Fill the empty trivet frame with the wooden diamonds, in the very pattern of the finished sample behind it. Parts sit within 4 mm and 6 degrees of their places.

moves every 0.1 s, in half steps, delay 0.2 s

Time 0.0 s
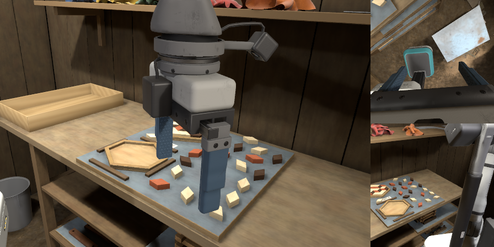C522 R501549322499600500544500410110e413465335

hold
B502500504
B509500516
B517501534
R504502505 B526501553
B533502571
R499500503 B539503586
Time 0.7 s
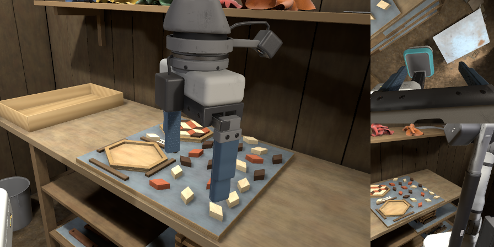C522 R505549329500600500547500412110e415465337

B542503598
R500500504 B541504603
B541506604
B538508594
B530506578
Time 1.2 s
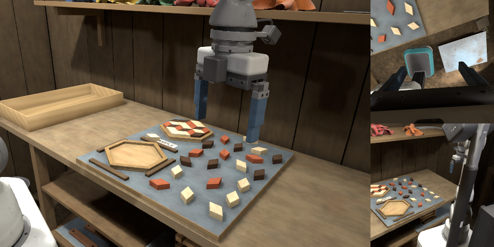C522 R519549368499600500566501425110e429465354

B523508560
R499498494 B516512525
hold
R501498488
hold
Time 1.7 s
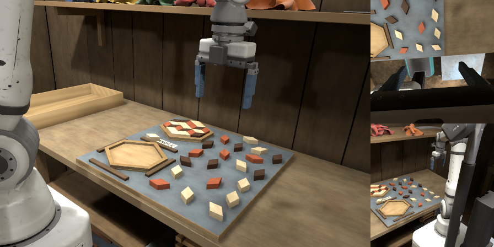C522 R522549403499600499580500440110e438465371

hold
hold
hold
hold
hold
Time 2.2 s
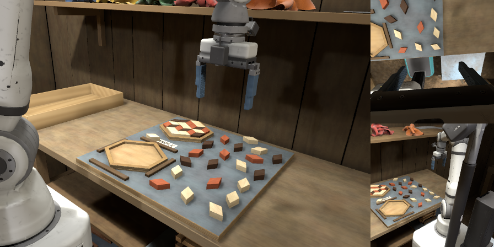C522 R522549401499600500580500440110e438465371

hold
R500500500
R500500500500500500460 B500500500
R496506502500502500460
R489518505500506500460
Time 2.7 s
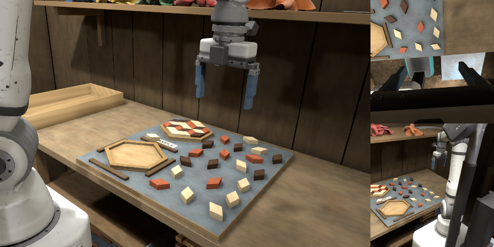C522 R522549400500600500580500440110e438465371

R475536514500512500460
R464558521500518500460
R454576528500522500462
R448586531500526500500
R444590532500528500500
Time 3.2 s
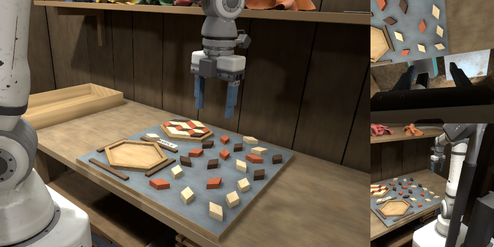C522 R517558403500600500574500432068e437465371

R443592533502530499500
R444594535502530499500
R443594533500528500500
R443592533500528500500
R443592533503528501500
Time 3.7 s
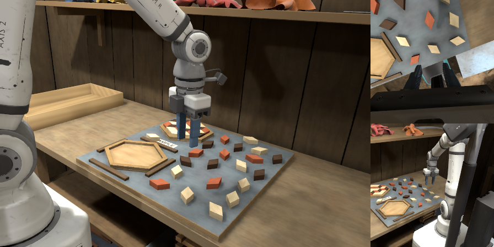C522 R504579411500600500556500417044e438466375

R446588532503528501500
R452582529500526500500
R461566525500520500500
R469548519502514499500
R483526510502508499500
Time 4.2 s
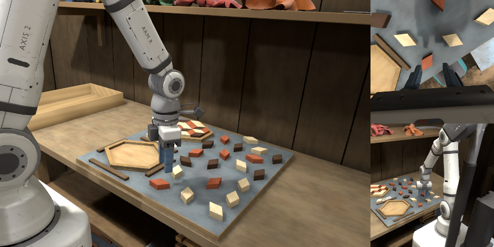C522 R489604420500600499533499406044e446469385

R493510503
hold
hold
R500502500
R502518499501502502500
R503532501
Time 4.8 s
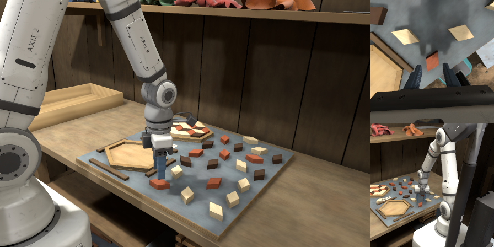C522 R486609422500600500528500404044e448471390

R503534501
R500524500500500500496
R499516498
R500512500
hold
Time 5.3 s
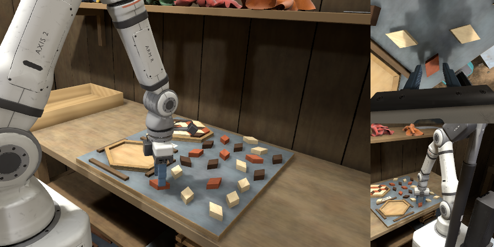C522 R486615422500600500527500404044e453474394

R500502500
hold
R500500500500500500460
hold
hold
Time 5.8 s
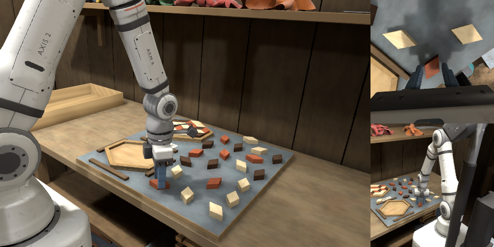C522 R486617422500600500527500404040e455475395

hold
R499490498
R499472498
R496460502500496500500
R494456507500490500500
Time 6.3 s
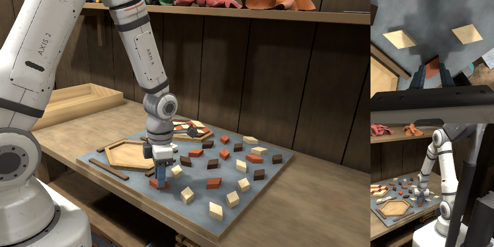C522 R486616422500600500527500404030e454474394

R486466517500482500500
R477478526500474500500
R469490534500466500500
R466496540500460500500
R465498543500458500500
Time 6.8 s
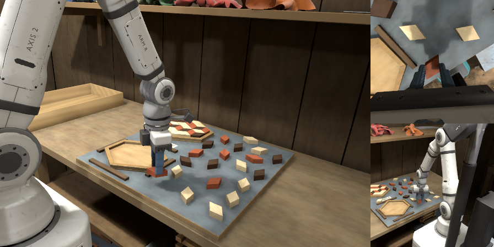C522 R483607425500600500538500408030e447470390

R463500544500460500500
R461500545500460500500
R460500543500460500500
R462500542501458502500
R462500542501458502500
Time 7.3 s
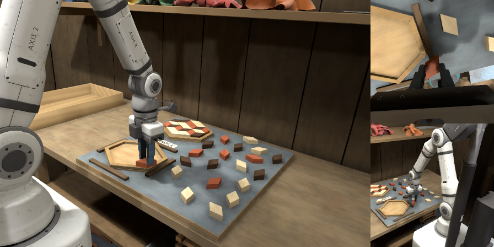C522 R475607434500600500565500424030e443471395

R463500544500460500500
R461500545500460500500
R463498544500460500500
R463498544503460501500
R462500542503458501500
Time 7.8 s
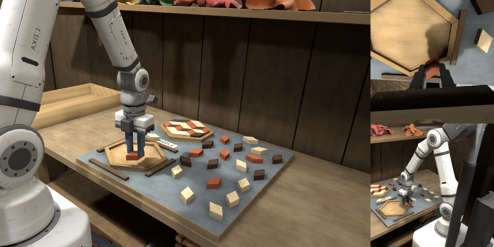C522 R466607445500600499588500453030e439472400

R462500542500458500500
R463500544500460500500
R463500544500460500500
R462500542500460500500
R462498542500460500500
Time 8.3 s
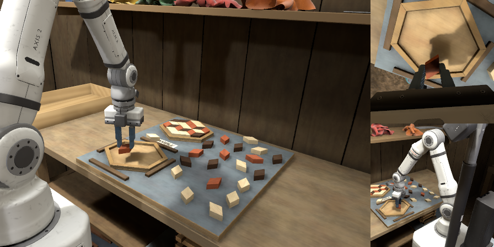C522 R455607457500600500600500491030e435473406

R464500541500460500500
R467502538501462502500
R472506531501468502500
R480510523500476500500
R486510513500484500500
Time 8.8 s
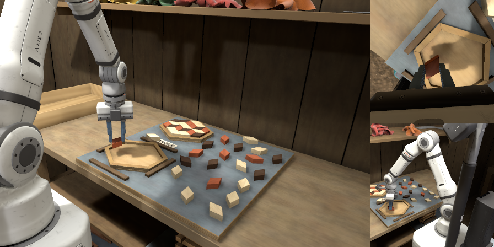C522 R446607468500600500596500526030e431476412

R494506507
hold
hold
hold
R502504499
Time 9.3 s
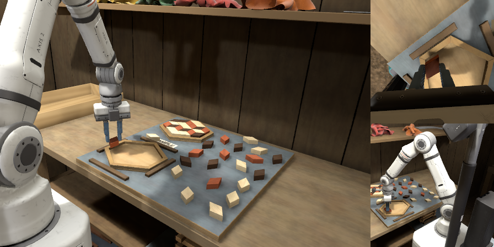C522 R443609471500600500592500538030e430477415

R501510497502498499500
R501516497
R499518498
R500516500
R500514500
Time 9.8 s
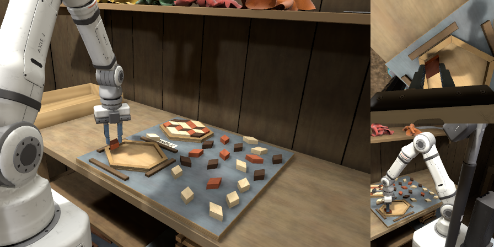C522 R443611471500600501592500539030e431478416

R497512499
R497514499500500500510
R497510499500500500507
hold
hold
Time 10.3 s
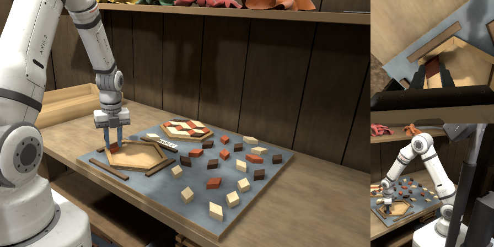C522 R443615471500600501592500539033e431480418

R500496500500500500508
R500488500
R501478502
R508474507
R519474518500498500500
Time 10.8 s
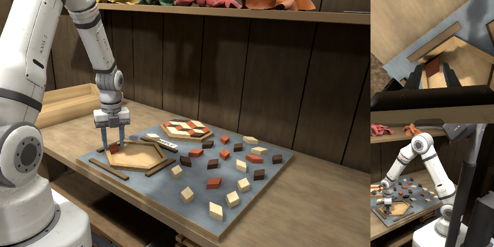C522 R443614471500600500592500539045e431480418

R536480534500494500500
R551488547500490500500
R561496560500488500500
R568500565499488498500
R571500566499488498500
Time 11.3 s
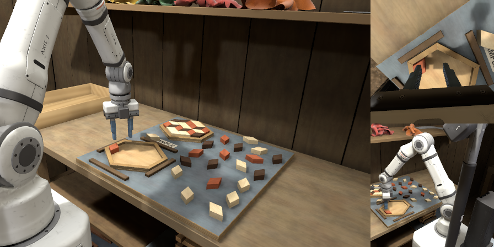C522 R449609477500600501591500542045e433480418

R571500566500488500500
R566502562500488500500
R558506554502490499500
R544512542502492499500
R529516529
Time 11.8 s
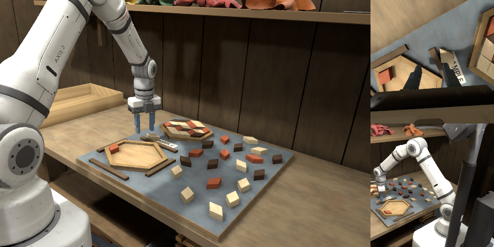C522 R468609495500600500585500553045e442489428

R516512515
hold
hold
hold
R500514500500498500500
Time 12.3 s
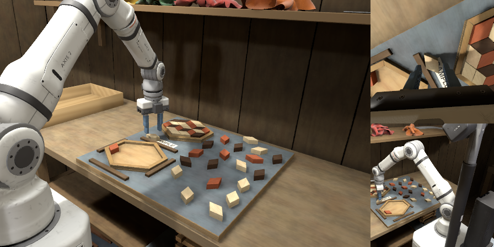C522 R474612500500600500584500555045e446495433

R500526500500496500496
R500526500
R500516500
R500506500
hold
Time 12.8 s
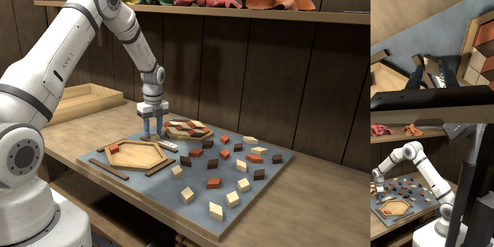C522 R474616500500600500583500556041e447497434

hold
R500500500499500498460
hold
R498500501500500500500
hold
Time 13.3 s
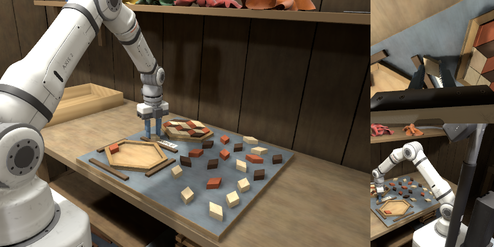C522 R474617500501600500583500556031e447497435

R499490498
R499472498
R497458493
R492456484500502500500
R486466465500504500500
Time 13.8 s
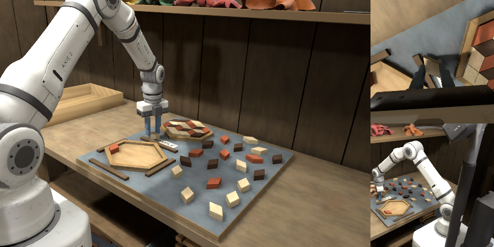C522 R473613500500600500583500556030e446496434

R477478445500506500500
R467488425500508500500
R462494414498510501500
R460498408498510501500
R459500407498512501500
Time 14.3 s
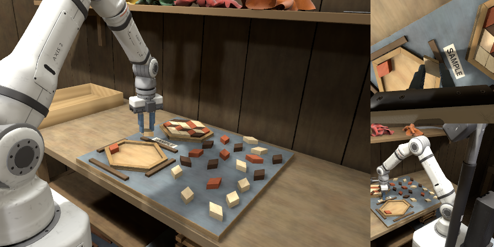C522 R469607490500600501585499553030e443487425

R459500407500512500500
R459500407500510500500
R461502410498510501500
R464504418498510501500
R471506434498508501500
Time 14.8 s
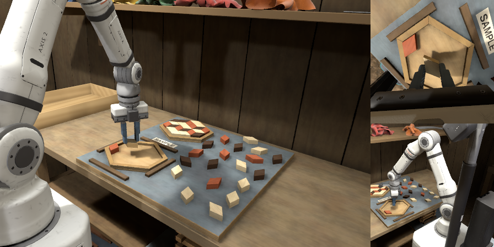C522 R457607464501600501590499544030e437476411

R480510452
R487510471500502500500
R494506487500502500500
hold
hold
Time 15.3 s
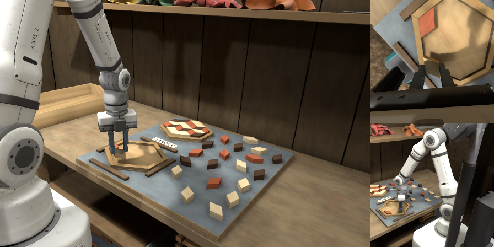C522 R452609451500600500592500539030e434472403

R500500500
R500502500
R499506498
R498512501
R498516501
R500516500
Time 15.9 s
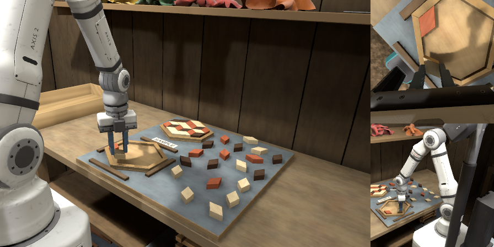C522 R452610450500600500592500539030e434472404

R502514499
R499514498
R497514499
R497512499500500500510
R499506498500500500507
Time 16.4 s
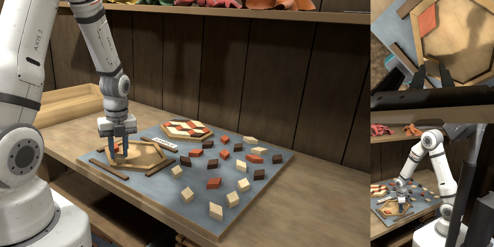C522 R452614450500600500592500539030e435474407

hold
hold
R500492500500500500505
R500484500
R504476498500506500500
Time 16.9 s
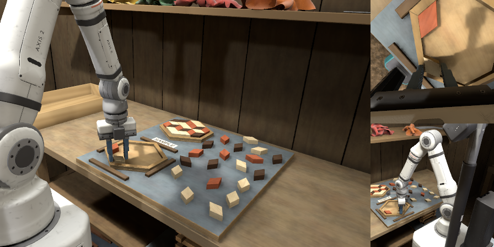C522 R451615450500600500592500539037e435475408

R514472496500516500500
R528476494500528500500
R544484491500536500500
R558492486500540500500
R569498483500540500500
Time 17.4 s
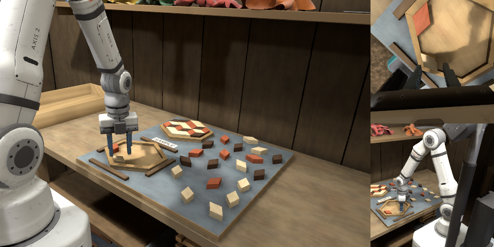C522 R454610449500600500596500529044e435472404

R573500482500540500500
R574500483500540500500
R573500482500540500500
R573500482500540500500
R575500481499540498500
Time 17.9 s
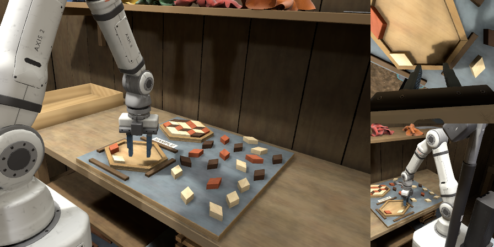C522 R471609446500600500600500494044e442473401

R574498483499540498500
R569500483500540500500
R566506485500540500500
R554510488500538500500
R540516490499534498500
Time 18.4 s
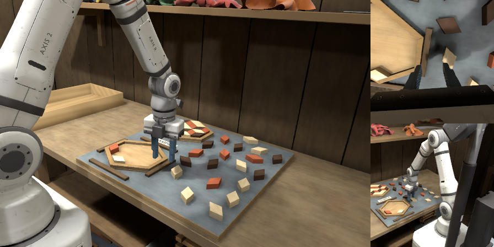C522 R489609441500600500591500459044e452476400

R523514494499524498500
hold
hold
hold
hold
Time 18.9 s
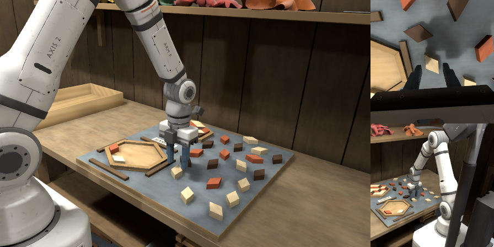C522 R498612439500600500579500438044e458478401

R500500500
R500508500
R500520500
R500526500500502500496
R500522500
R499512498
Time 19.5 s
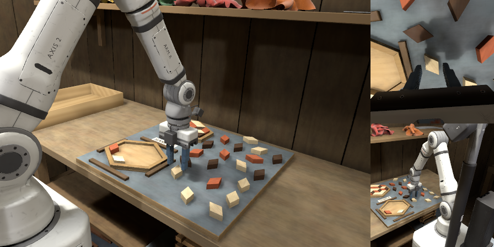C522 R498614439500600500579500438044e459479402

R499504498
hold
R500500500502500499460
hold
hold
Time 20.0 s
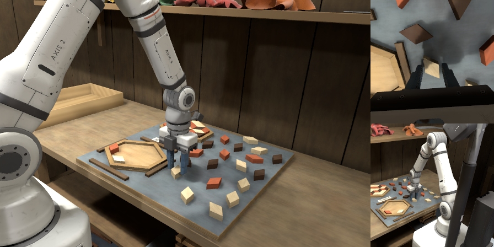C522 R498617439500600500578500438040e460481404

hold
R500496500
R500480500
R498464501500498500500
R490456502500488500500
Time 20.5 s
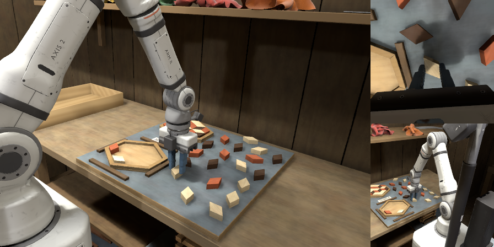C522 R498616439500600500578500438030e460480403

R479460507498478501500
R461472516498468501500
R445484523500462500500
R431494528500460500500
R426498530500460500500
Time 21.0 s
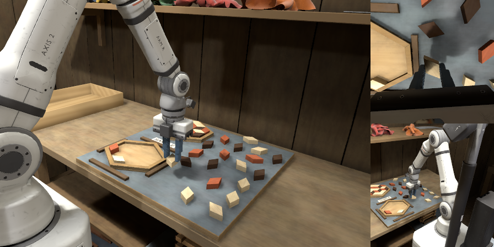C522 R493607441500600500588500452030e453476400

R424500531501460502500
R422500532501458502500
R422500532500458500500
R422500532500460500500
R422500532501460502500
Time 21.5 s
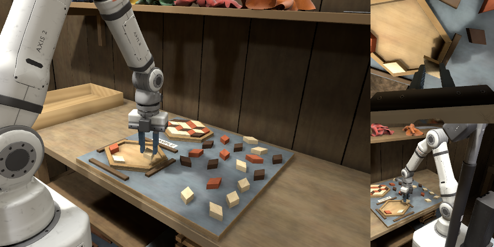C522 R474607449500600500599500487030e444474402

R424500531501460502500
R429502528500460500500
R437504525500462500500
R452508520500464500500
R467510513501470502500
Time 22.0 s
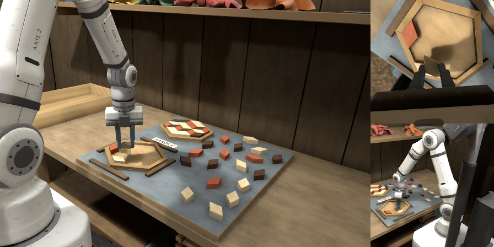C522 R455607457501600500598499522030e435473405

R484508508501482502500
hold
hold
hold
R500504500
R500510500
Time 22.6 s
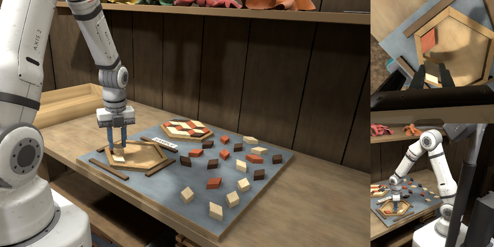C522 R449609459500600500592500539030e433474408

R497516499
R495518498
R495516498
R497512499
R497512499
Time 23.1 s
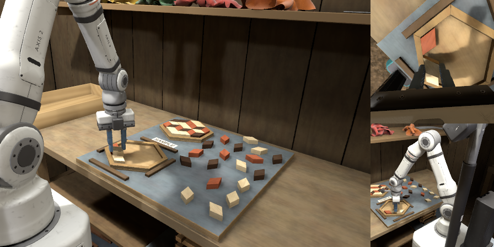C522 R449611459500600500592500539030e433475410

R497514499499500498510
R497510499499500498507
R499504498
hold
R502498499500500500508
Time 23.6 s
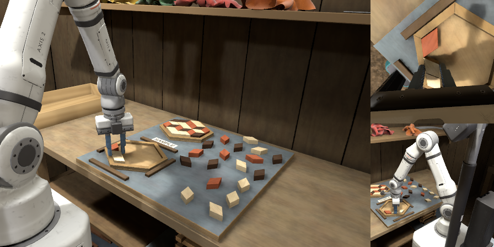C522 R448615459501600500592499539036e433477413

R500490500
R502478499500502500500
R513472499500504500500
R528474498500506500500
R554482497500510500500
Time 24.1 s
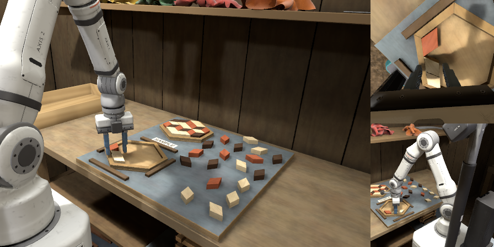C522 R448613459501600500592499538045e433476411

R574488494500516500500
R593494492500520500500
R604498491500524500500
R609500491500524500500
R609500493500524500500
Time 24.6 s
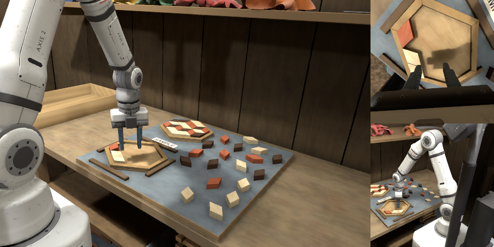C522 R462609458500600500596500528045e439475408

R607500492500522500500
R607500492499522498500
R607500492499524498500
R607500492499524498500
R607500492500524500500
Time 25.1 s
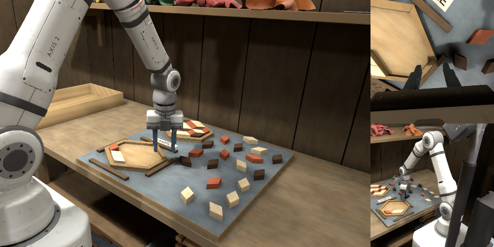C522 R487609456499600500600501509045e453479408

R606500491500522500500
R598502492501522497500
R587506493501520497500
R566512496499514498500
R547516496500510500500
